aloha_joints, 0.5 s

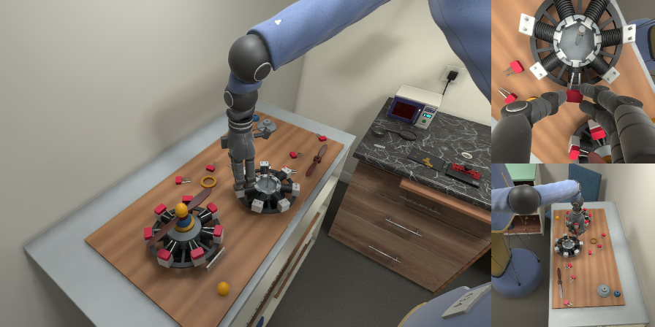R joints 123 28 -124 118 -62 18 20, 668 -108 114, -1 0 -100, -91 41 1, 20, tips 0 -22 176, 15 20 178, -15 21 177. Torso joints 638. Base. Camera 249 267 672, 54 -51 -66, -66 -75 4
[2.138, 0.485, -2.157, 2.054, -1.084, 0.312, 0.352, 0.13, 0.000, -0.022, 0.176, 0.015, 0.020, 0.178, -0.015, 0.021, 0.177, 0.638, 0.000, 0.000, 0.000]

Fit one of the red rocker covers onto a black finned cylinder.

[2.132, 0.487, -2.158, 2.061, -1.081, 0.293, 0.356, 0.03, 0.000, -0.012, 0.173, 0.015, 0.012, 0.175, -0.015, 0.015, 0.175, 0.638, 0.000, 0.000, 0.000]
